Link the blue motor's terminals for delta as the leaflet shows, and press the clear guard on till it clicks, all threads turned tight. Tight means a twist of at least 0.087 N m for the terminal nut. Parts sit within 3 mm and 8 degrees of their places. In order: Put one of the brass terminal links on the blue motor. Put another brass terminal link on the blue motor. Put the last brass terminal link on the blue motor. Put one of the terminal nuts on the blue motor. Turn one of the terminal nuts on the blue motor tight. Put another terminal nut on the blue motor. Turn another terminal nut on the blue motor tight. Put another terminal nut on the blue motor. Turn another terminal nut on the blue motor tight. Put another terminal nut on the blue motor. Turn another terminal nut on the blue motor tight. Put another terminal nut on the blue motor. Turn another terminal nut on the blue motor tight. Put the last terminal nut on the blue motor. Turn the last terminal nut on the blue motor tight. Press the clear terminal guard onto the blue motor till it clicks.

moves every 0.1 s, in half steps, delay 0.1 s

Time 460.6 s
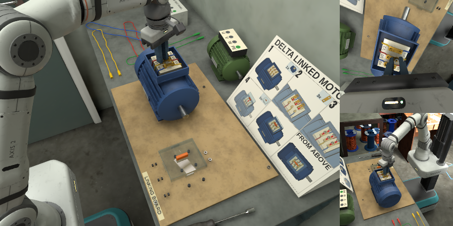C552 R487633409500600500451500413014e432559335

R500500500500386500500
R500500500500384498500
R500500500500384498500
R500498500500386500500
R500498500500386500500
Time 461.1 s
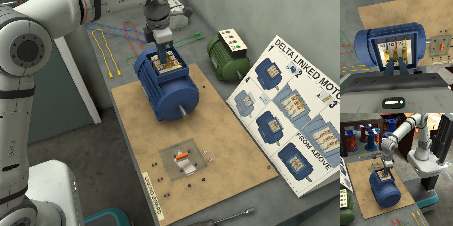C552 R487633409500600500554500416014e432559335

R500500498500386500500
R498500498500384498500
R500500500500384498500
R500500500500386500500
R500500500500386500500
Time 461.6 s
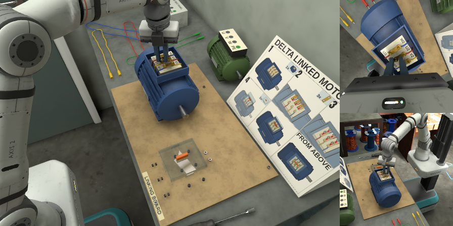C552 R486633409500600500600500509014e432559335

R500498500500384498500
R500498500500384498500
R500500500500386500500
R500500500500386500500
R500500500500386498500
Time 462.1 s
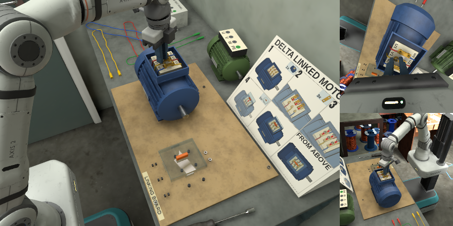C552 R487633409500600500538500593014e432559335

R500500500500392498500
R500500500500432500500
hold
hold
hold
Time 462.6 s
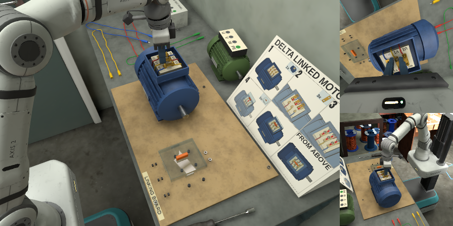C552 R487633409500600500487500599014e432559335

R498500498500500500486
hold
R500498500
hold
hold
hold
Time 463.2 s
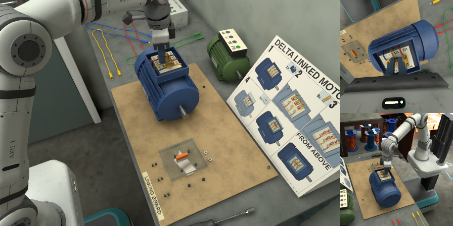C552 R486633409500600500487500599009e432559335

R502498500500526500500
R502498500500572500500
R502498500500604500500
R502498500500616500500
R502498500500616500500
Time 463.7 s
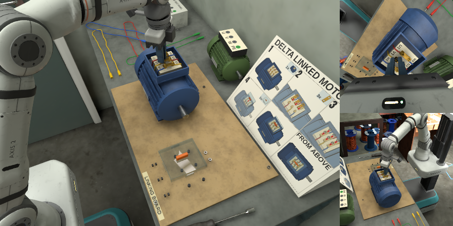C552 R486633409499600500542501591009e432559335

R502500498500616500500
R502500498500616500500
R502500498500616500500
R502500498500616500500
R502500498500616500500
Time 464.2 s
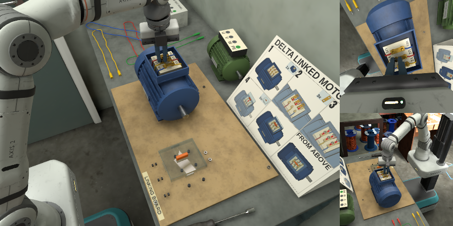C552 R486633409500600500600500493009e432559335

R502500498500616502500
R502500498500616502500
R502500498500616502500
R502500498500616500500
R502500498500616500500
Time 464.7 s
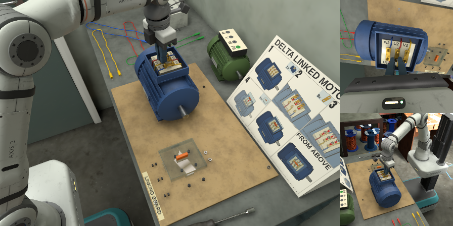C552 R486633409500600500550500413009e432559335

R502500498500616502500
R502500498500616502500
R502500498500616502500
R502500500500616500500
R500500500500618500500
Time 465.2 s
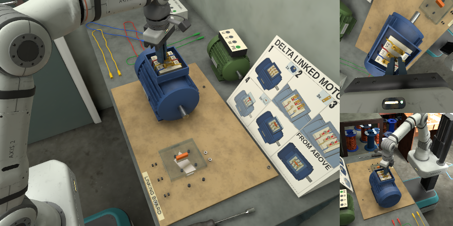C552 R486633409500600500437500422009e432559335

R500500500500618500500
R500500500500614502500
R500500500500614502500
R500500500500616500500
R502500500500590500500
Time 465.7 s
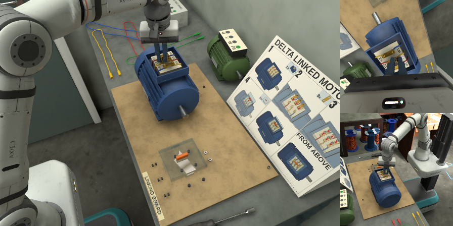C552 R486633409500600500402500521009e432559335

R502500500500542500500
hold
hold
R502500500500500500510
R502500500500500500505
hold
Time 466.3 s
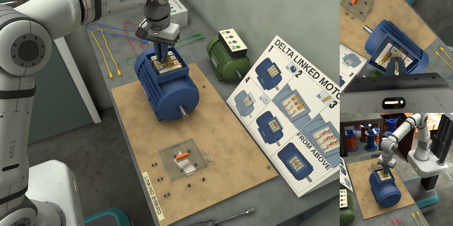C552 R486633409500600500408500539009e432559335

hold
R498498498500490500500
R498498498500450500500
R500500500500408500500
R500500500500390498500
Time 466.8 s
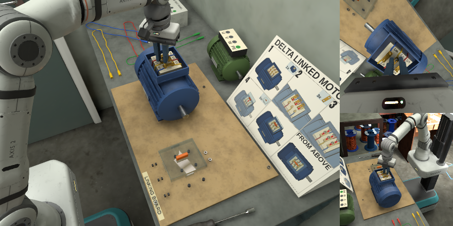C552 R486633409500600500401500514014e432559335

R500500500500386498500
R498498500500384500500
R500500500500384500500
R500500500500386500500
R500498500500386500500
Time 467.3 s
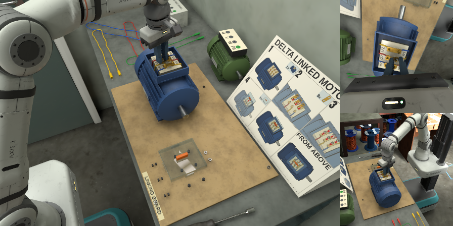C552 R486633409500600500433500426014e432559335

R500498500500384500500
R500500500500384498500
R500500500500386498500
R500498500500386500500
R500498500500386500500
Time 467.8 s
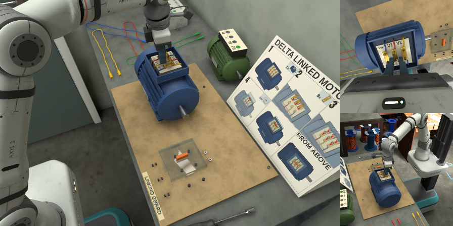C552 R486633409501600500535500406014e432559335

R500500500500386500500
R500500500500384498500
R500500500500384498500
R498498498500386500500
R500498500500386500500
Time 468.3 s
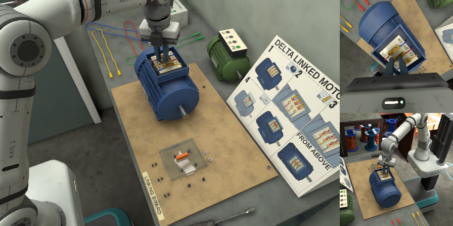C552 R487633409500600500599500488014e432559335

R500500500500384498500
R500500500500384498500
R500500500500386500500
R500500500500386500500
R500500500500386498500
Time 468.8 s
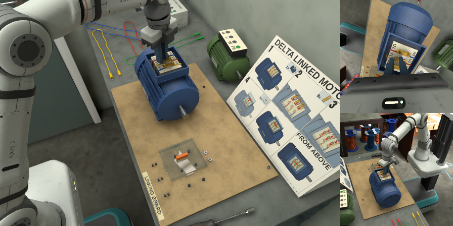C552 R486633409500600500557500582014e432559335

R500498498500392498500
R500498498500432500500
R500500500
hold
hold
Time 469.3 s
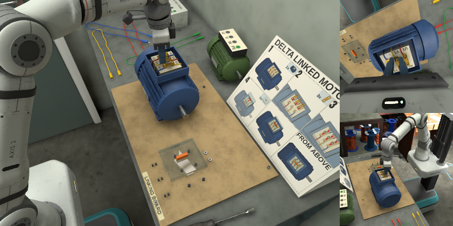C552 R487633409500600500487500599014e432559335

R500500500500500500486
hold
hold
hold
R500500498500508500500
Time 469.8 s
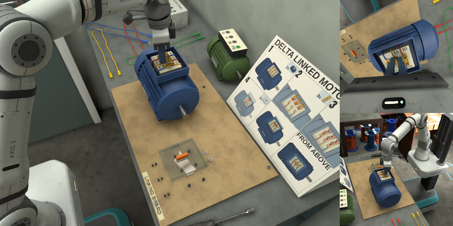C552 R487633409500600500487500599009e432559335

R500500498500546500500
R500500498500586500500
R500500500500602500500
R500500500500606502500
R500500500500608502500
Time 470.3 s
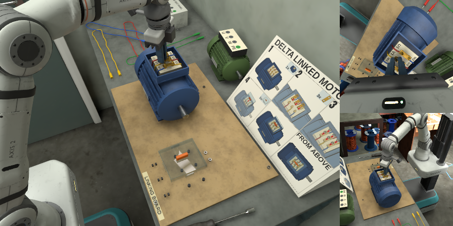C552 R487633409500600500557500582009e432559335

R500500500500608500500
R500500500500606500500
R500500500500606500500
R500500500500606502500
R500500500500608502500
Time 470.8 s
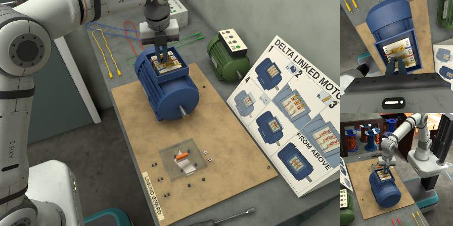C552 R486633409500600500600500495009e432559335

R502500500500608500500
R502500500500606500500
R502500500500606500500
R502500500500608500500
R502500500500608500500
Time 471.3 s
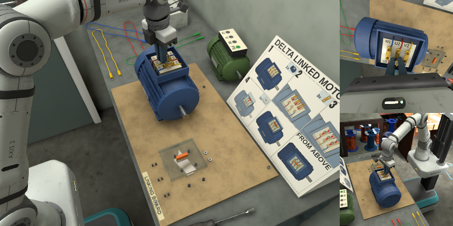C552 R486633409500600500548500412009e432559335

R502500500500606502500
R502500500500606502500
R502500500500604500500
R502500498500590500500
R502500498500572500500
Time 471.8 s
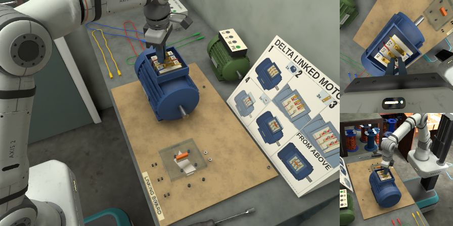C552 R486633409500600500456500410009e432559335

R502500498500554500500
R502500498500540498500
R502500498500524498500
hold
hold
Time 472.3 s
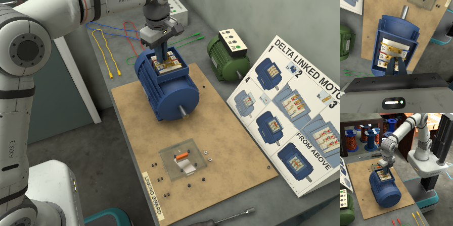C552 R486633409500600500430500428009e432559335

R502500498500500500510
R502500498500500500507
hold
hold
R500496500
R500480500
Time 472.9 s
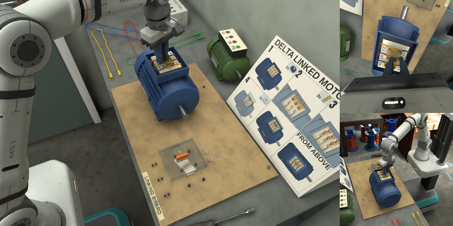C552 R487633409500600500430500429016e432559335

R500462498
R497450490500496500500
R498448476500492500500
R498466446500486500500
R498488418500478500500
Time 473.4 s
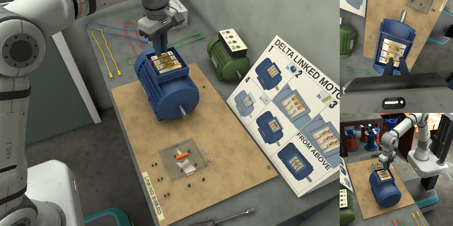C552 R486622405500600500433500426016e430555330

R495512404500470500500
R495528400498466500500
R497538400498466500500
R497540400500466500500
R497540400500466500500
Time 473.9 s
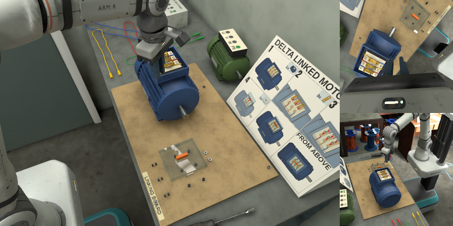C552 R485628379500600500457500409016e421546312

R497540400498466498500
R497540400498466498500
R495540400498466500500
R497540400498466500500
R497540402500466500500
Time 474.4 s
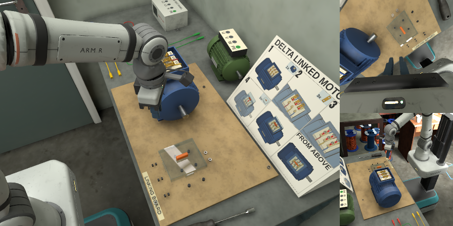C552 R484639354500600500486500401016e416543302

R497540400500464500500
R497540400498464498500
R497544402498466498500
R497550406498466498500
R498564418498466500500
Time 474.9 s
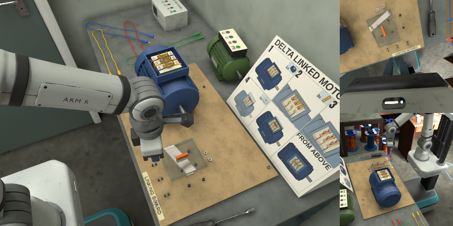C552 R483650327500600501519501402016e411542295

R499576432498466500500
R501582452498466498500
R500580470498466498500
R499570486498472500500
R502556494498480500500
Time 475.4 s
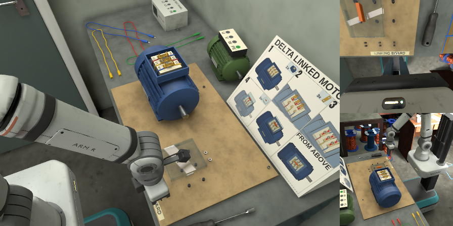C552 R482670310500600501549500413016e420544295

R500542498
R500528500500496498500
R500518500
R500510500500500500500
hold
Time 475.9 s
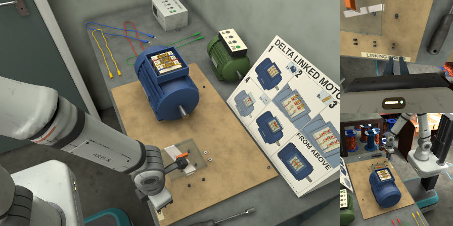C552 R482681310500600500558500419016e430546297

hold
hold
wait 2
R498502500500500500504
R496506500
R494508500
